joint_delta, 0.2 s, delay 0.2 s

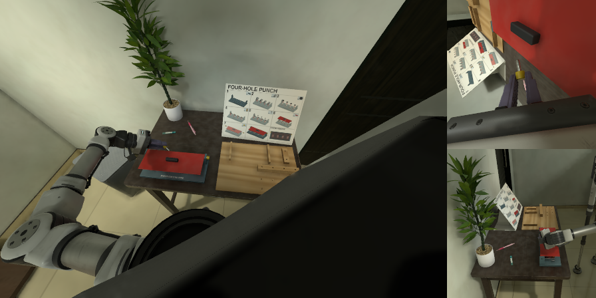R joints -59 79 97 79 46 74 -4, 772 12 122, -10 -79 -61, 4 61 -79, 15. Torso joints 660. Camera 235 -35 693, 53 -28 -80, -47 -88 0

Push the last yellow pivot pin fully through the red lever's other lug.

R495455468316422517455493
